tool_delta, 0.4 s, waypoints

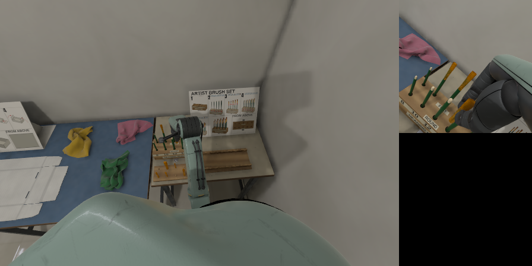R -113 671 457, -10 99 1, -31 -4 95, 0, tips 19 44 149, 22 65 151, 8 53 79, -13 50 71. Base. Head 40 54. Camera 1677, 0 81 58, 100 0 0

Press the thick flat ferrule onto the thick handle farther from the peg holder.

R467566472497500516500t501507498i501493498m500500500r500499500 B500500500 E499500
